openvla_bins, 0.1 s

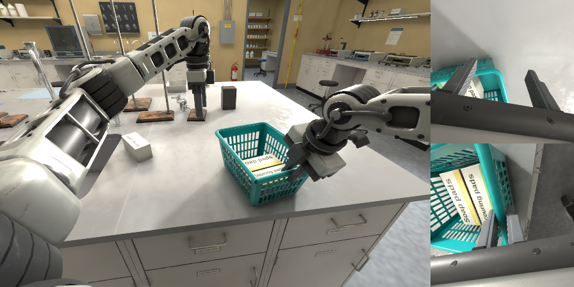R 182 73 445, -14 62 78, 34 77 -55, 14. L -43 -112 577, 4 84 53, 7 -54 84, 75. Camera 1332, 0 -86 -51

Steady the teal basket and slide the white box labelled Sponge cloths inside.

128 128 128 128 128 128 29 107 128 132 127 141 136 175
